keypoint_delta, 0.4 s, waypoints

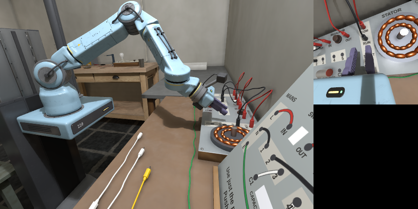R 209 218 477, 77 60 -21, -35 12 -93, 21. Base. Camera 304, -2 35 94, 100 7 0

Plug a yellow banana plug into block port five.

R467463488488518518478535527 B500500500
